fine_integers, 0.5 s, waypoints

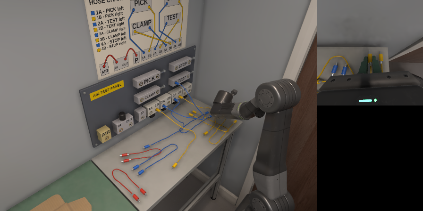R 452 -347 50, 6 -61 -79, -100 -10 0, 12. Base. Camera 33 640 804, 58 -58 -57, -70 -71 0
45232,-34667,4998,19371,-17580,6633,1230,0,0,0

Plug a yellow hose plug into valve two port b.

45745,-22099,12349,24119,-11218,7699,0,-7,1,-1
